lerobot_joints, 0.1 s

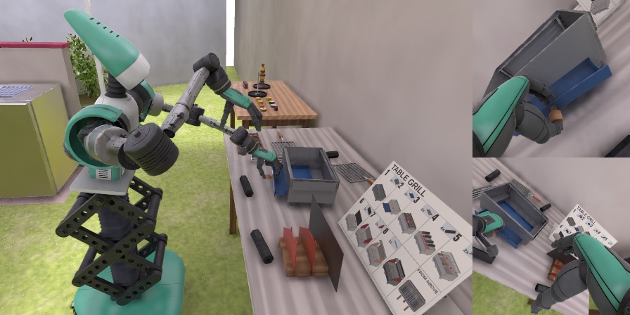R joints 115 52 -72 115 -100 97 -120, 474 -150 356, 0 0 -100, 100 0 0, 96, tips 15 -12 123, 21 106 124, 4 106 125, -13 107 122, -28 104 102. L joints 72 27 -75 89 28 -62 58, 632 27 57, 19 -3 -98, -97 17 -19, 32, tips 15 -23 124, 23 -70 126, 6 -70 126, -10 -43 56, -22 -42 51. Torso joints 227. Base. Camera 372 -1067 709, 9 89 -45, 100 -9 2
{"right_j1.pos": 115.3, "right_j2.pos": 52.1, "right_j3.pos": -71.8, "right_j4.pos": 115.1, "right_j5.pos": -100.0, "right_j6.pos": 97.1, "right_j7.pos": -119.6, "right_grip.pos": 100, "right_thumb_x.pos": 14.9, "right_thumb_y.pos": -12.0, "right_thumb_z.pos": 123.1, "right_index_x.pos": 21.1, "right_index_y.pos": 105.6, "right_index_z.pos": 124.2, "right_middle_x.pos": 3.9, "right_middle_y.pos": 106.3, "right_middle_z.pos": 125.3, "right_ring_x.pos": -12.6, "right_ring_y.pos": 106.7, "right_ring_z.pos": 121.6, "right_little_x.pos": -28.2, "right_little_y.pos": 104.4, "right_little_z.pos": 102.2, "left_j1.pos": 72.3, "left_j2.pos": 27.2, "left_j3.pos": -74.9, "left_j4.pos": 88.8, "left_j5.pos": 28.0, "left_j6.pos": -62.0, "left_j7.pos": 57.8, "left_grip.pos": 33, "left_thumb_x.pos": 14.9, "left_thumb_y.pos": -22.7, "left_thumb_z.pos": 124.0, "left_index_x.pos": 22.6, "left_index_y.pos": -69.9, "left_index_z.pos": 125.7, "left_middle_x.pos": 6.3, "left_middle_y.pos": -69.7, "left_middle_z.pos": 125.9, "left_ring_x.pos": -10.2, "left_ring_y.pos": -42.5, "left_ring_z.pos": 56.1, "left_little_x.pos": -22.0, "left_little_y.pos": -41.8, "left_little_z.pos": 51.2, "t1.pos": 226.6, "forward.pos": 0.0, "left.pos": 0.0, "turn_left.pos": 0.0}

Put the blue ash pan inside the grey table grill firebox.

{"right_j1.pos": 115.3, "right_j2.pos": 52.2, "right_j3.pos": -71.7, "right_j4.pos": 115.2, "right_j5.pos": -100.0, "right_j6.pos": 97.1, "right_j7.pos": -119.5, "right_grip.pos": 100, "right_thumb_x.pos": 14.9, "right_thumb_y.pos": -12.0, "right_thumb_z.pos": 123.1, "right_index_x.pos": 21.1, "right_index_y.pos": 105.6, "right_index_z.pos": 124.2, "right_middle_x.pos": 3.9, "right_middle_y.pos": 106.3, "right_middle_z.pos": 125.3, "right_ring_x.pos": -12.6, "right_ring_y.pos": 106.7, "right_ring_z.pos": 121.6, "right_little_x.pos": -28.2, "right_little_y.pos": 104.3, "right_little_z.pos": 102.2, "left_j1.pos": 72.3, "left_j2.pos": 27.2, "left_j3.pos": -74.8, "left_j4.pos": 88.9, "left_j5.pos": 27.8, "left_j6.pos": -62.1, "left_j7.pos": 57.9, "left_grip.pos": 30, "left_thumb_x.pos": 16.1, "left_thumb_y.pos": -22.2, "left_thumb_z.pos": 124.0, "left_index_x.pos": 23.8, "left_index_y.pos": -70.5, "left_index_z.pos": 125.7, "left_middle_x.pos": 6.3, "left_middle_y.pos": -69.7, "left_middle_z.pos": 125.9, "left_ring_x.pos": -10.3, "left_ring_y.pos": -42.8, "left_ring_z.pos": 56.0, "left_little_x.pos": -21.6, "left_little_y.pos": -41.9, "left_little_z.pos": 51.2, "t1.pos": 226.8, "forward.pos": -0.1, "left.pos": 0.0, "turn_left.pos": 0.0}
